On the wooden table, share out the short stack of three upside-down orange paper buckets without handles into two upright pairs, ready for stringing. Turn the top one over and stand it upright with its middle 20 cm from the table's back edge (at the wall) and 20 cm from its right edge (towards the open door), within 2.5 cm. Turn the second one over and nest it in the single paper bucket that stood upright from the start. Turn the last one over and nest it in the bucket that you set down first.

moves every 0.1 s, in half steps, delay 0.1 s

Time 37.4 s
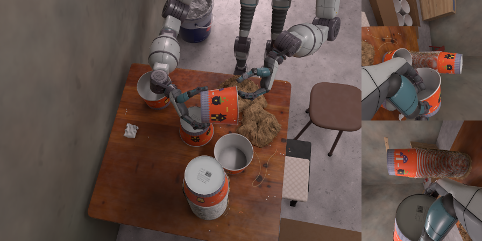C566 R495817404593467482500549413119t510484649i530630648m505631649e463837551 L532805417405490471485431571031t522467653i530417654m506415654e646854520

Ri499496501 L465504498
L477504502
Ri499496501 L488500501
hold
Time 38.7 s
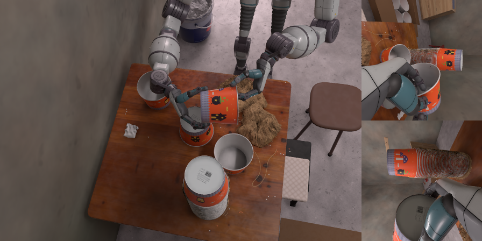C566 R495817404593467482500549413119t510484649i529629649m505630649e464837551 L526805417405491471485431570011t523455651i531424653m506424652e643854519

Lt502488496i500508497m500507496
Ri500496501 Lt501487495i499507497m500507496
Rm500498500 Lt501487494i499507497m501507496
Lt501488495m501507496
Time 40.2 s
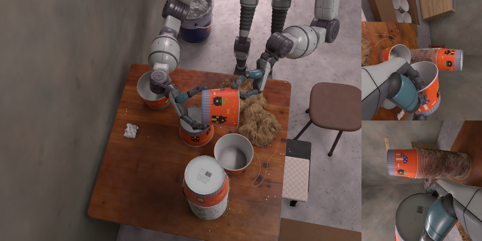C566 R495817404593467482500549413119t511481647i530634647m504635647e464837551 L526805417405491471485431571000t524447649i531431650m506432647e643853518

R469500500t500495498i500504497m501504497 L501502494496504491500
R446500500502500501500t505490495i500515492m501512494 L500504491493506483500
R424496509504502502500t510487493i500517491m502515493 L500504487489508477500
R412494525508504506500t510492496i500512494m501510496 L500508482486510471500i500507497m500505497
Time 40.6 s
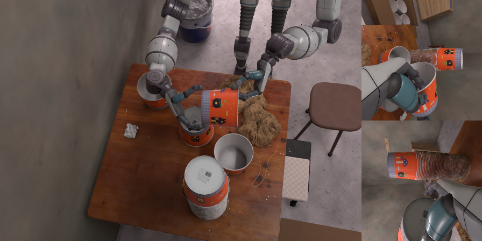C566 R489817404593467482501549413119t511476645i530639643m504640644e462836550 L526806416404496473483433573000t525447649i531429651m506433646e645852515

R411490549515508510500t505498500i500504499m501503501e430468561 L501508480484512465500
R416482570520514514500t502501500m500498503e414460591 L501506480484512465500
R423480587523516516500t500502499i500499502e406448614 L501506480484512465500
R430478592525516517500t501501499i500498502 L500508482484514465500m501504498
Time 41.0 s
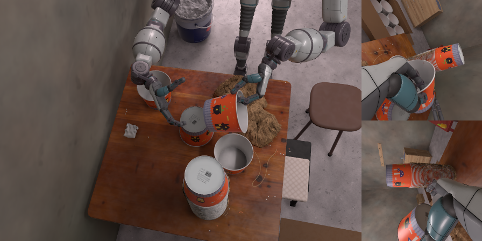C566 R470815415593477472490558419119t521468642i530651638m506648642e445827567 L526809412403517481475448582000t525448649i531429651m506433646e652843502

R437480587525516517500i500498503 L499508479483514462500e524452443
R447484574523514516500i500497503 L499510479482512464500e520452447
R463488551517508511500 L499510479484512465500
R478492531510504507500 L499510479484512465500
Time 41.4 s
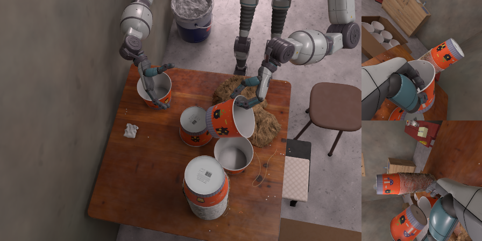C566 R458812431591493459475569432119t522469642i530648641m505647643e430812587 L526812408409539486472466589000t525448649i531429651m507433646e656833492

R491498513i500499501 L497508479484512465500
L497510479485512463500
R500500500 L496510480485512463500
L498510481482514464500e502454461
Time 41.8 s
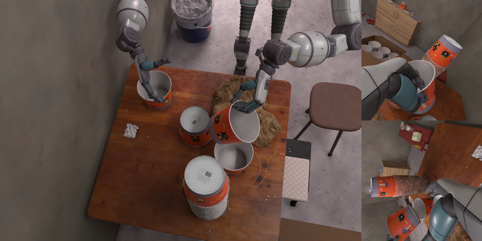C566 R456812434590496457472571435119t522469642i529647642m505647643e428810589 L526814405418557488473481594000t525448649i531429651m507433646e656827485

L497510483482514464500e501456462
L498508481482512464500e497456465
L495510482484512465500e491460469
L494510481484512465500e490462471
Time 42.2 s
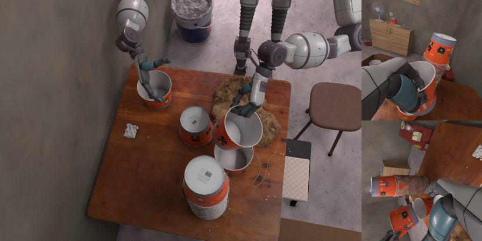C566 R456811434591496458473570435119t522469642i529647643m505647643e429810589 L527818400436576486480501598000t525448649i531429651m507433646e656816476

L495514484484512465500e487464471
L495514484484512465500
L497514483483512467500
L496520485486512471500
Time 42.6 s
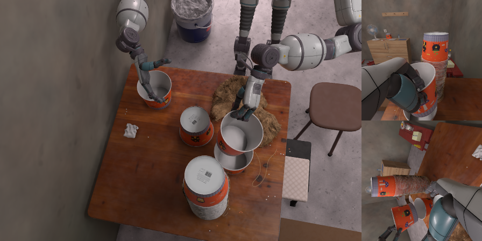C566 R456811434591496458473570435119t522469642i529647643m505647643e429810589 L527821397455587482491516598000t525448649i531429651m507433647e653809471

L496532489489508477500
L497536492493506483500
L499534497496502491500
L501526498e504504502
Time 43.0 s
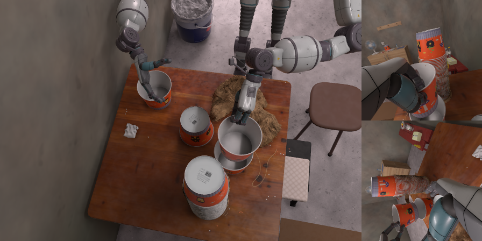C566 R456812434591496458473570435119t522469642i529647643m505647643e429810589 L527827394468592478500524597000t525448649i531429651m507433647e651809470

L500514500
hold
L499500502
hold
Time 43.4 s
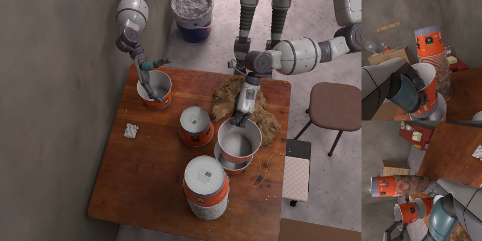C566 R456811434591496458473570434119t522469642i529647643m505647643e428810589 L527830394468592477499524597000t525448649i531429651m507432647e652809470

hold
L498506499
L494514499
L489530499499500497500
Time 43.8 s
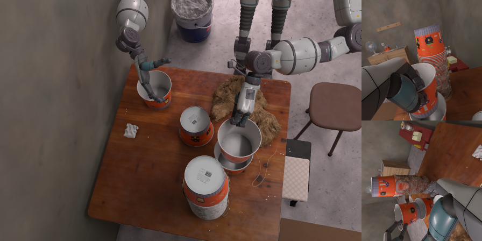C566 R456811434591496458473570434119t522469642i529647643m505647643e429810589 L526831394468592477499524597000t525448649i531429651m507432647e651809470

L487544500500500496500
L485564499e483520512
L487580500501498498500e483526516
L492594498500496500500e485534522
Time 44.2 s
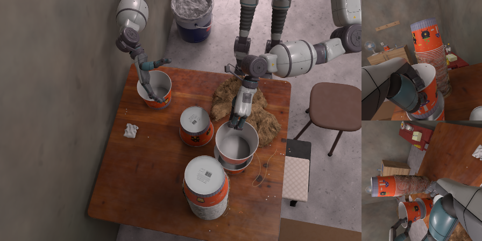C566 R456811434591496458473570435119t522469642i529647643m505647643e429810589 L524839394470593477500524597000t525448649i531429651m507432647e648812472

L496596500500494500500e486538524
L498586499e487534522
L497572501e488526519
L500556500498498499500e493520514
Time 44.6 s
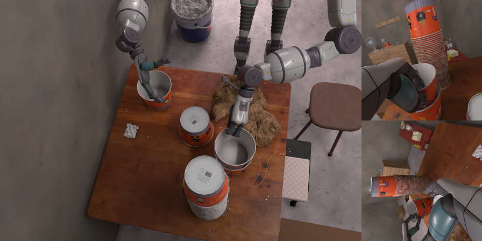C566 R456811434591496458473570435119t522469642i529647643m505647643e429810589 L523859394471593477497523597000t525448649i531429651m507432647e645820477

L499542502e495514511
L500524500
L498512499
hold
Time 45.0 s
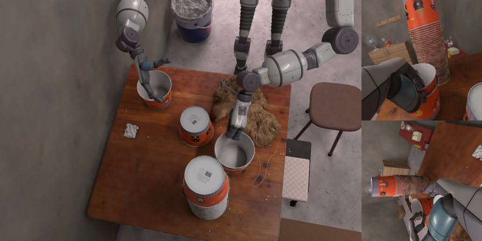C566 R456811434591496458472570434119t522469642i529647643m505647643e428810589 L523867394471593476496524597000t525448649i531429651m507432647e644822478

L500502500
hold
hold
Lt498507501i500496500m500496500
Lt497512503i499496500m501496500
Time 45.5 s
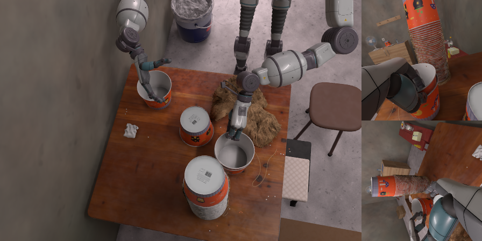C566 R456811434591496458473570435119t522469642i529647643m505647643e429810589 L523867394471593476496524597000t525448649i531428651m507432647e644822479

Lt498512503
Lt498512502i499496499m501496499
Lt497512502i499495501m500494503
Lt497512501i499492502m499493503
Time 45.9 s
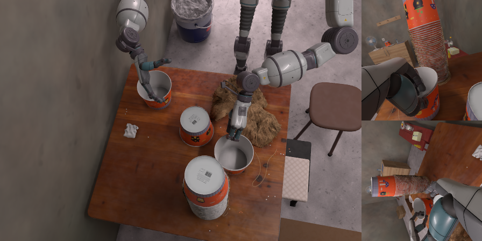C566 R456811434591496458473570435119t522469642i529647643m505647643e429810589 L523867394471593476496524597019t522463652i530423651m508426647e644822479

Lt497512501i500492502m499493503
Lt497512501i500492502m499493503
Lt497512500i500492502m499493503
Lt498512500i500492502m499493503
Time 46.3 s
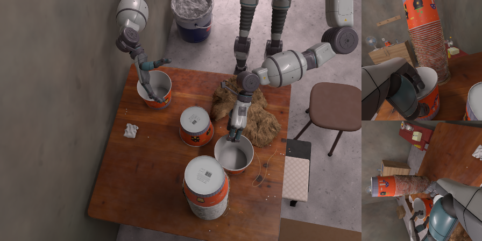C566 R456811434591496458473570435119t522469642i529647643m505647643e429810589 L523867394471593476496524597043t518478654i529412654m507417651e644822479

Lt498512499i500492501m500492502
Li500492501m500492502
Li500492501m500492502
L500494500t505493500i500498500m499493501
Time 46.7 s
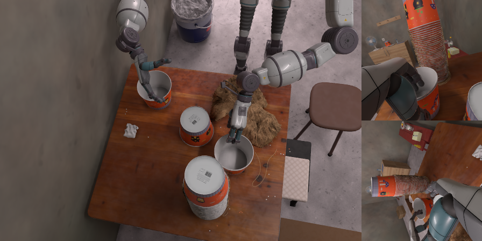C566 R456811434591496458473570435119t522469642i529647643m505647643e429810589 L523867394471593476496524597063t516489653i530403655m506408654e644822479

L500486500t505495500i500498499m500492500
L499468502t504499500i500495499m500491500
L496452503502500501500t502507500i500491500m500490500
L486438506504502502500t501510500i500489500m500489500e497478483
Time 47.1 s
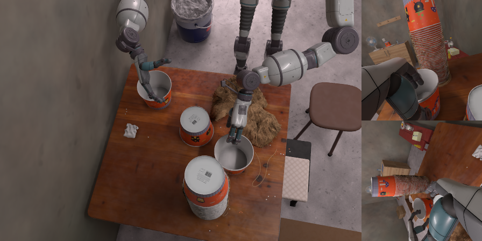C566 R456811434591496458473570435119t522469642i529647643m505647643e429810589 L522863394471593476496524597067t521486653i530398655m506398654e644821478

L471436514505504503500t500511500i500489500m500489500e487476480
L453444523507506504500t500511500i500489500m500489500e473480482
L436464535512508504500t500512500i500489500m500489500e460488487
L423480538515510505500t500512500i500490500m500489500e449492490
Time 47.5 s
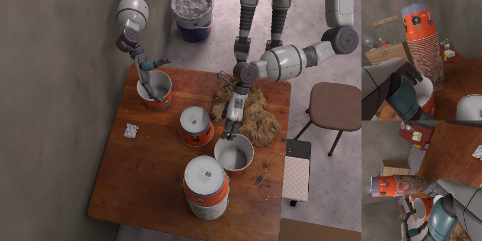C566 R456812434591496458473570435119t522469642i529647643m505647643e429811589 L514851399468593482499518598098t521501653i530382655m506383655e639817474

L417494541516510508500t500511499i500493500m500489500e444498497
L416508543516510508500t500510498i500490498m500489499e441504502
L416520543514512507500t500510496i500489496m500489497e440508508
L422528540513510506500t500511495i500488494m500489495e444508510
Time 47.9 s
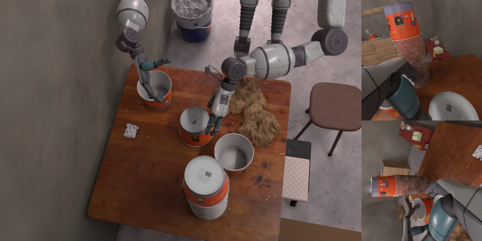C566 R456812434591496458473570435119t522469642i529647643m505647643e429811589 L496852408463593495506507600119t521514651i530370653m506369654e628817474

L432528533513508506500t500513493i500488493m500489493
L448526528511506505500t501512493i500488492m500489493
L466518519507506504500t499511494i500488492m500489492
L481508511t496508495i500491493m500491493
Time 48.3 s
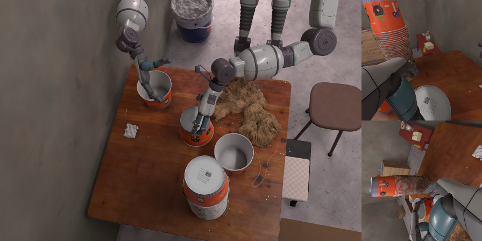C566 R456812434591496458473570435119t522469642i529647643m505647643e429810589 L486857414460592504511501599119t522528644i530357645m506357646e620818476

Lt499505496i500495496m500495496
hold
Lt502501499
hold
L500502500t502499501i500502502m500501502
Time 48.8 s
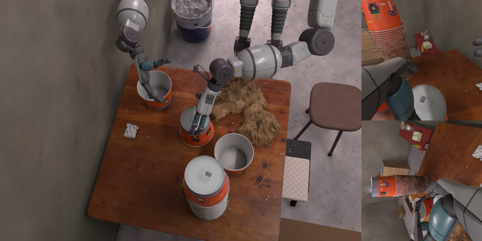C566 R456811434591496458473570435119t522469642i529647643m505647643e429810589 L484857415460591505512500599119t520534640i530350640m506350641e618819477

L500508500i500501501m500501500
L500516500t501496502i500503501m500502500
L498530499t500498501i500502501m500502501
L498540499i500502501m500501501
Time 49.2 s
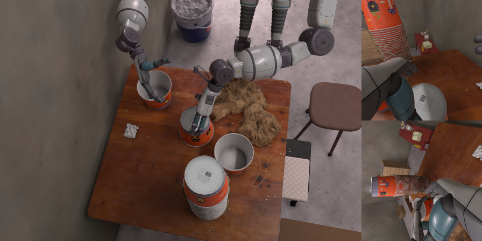C566 R456811434591496458473570435119t522469642i529647643m505647643e429810589 L484859415460591505512500599119t521531642i530353641m506352641e618819477

L498552499500498500500t500498501i500503502m500502501e497514510
L500554500t500500499i500500501m500500501e497514510
L500550500t500499500e496514512
L500538500t500501499e496510512
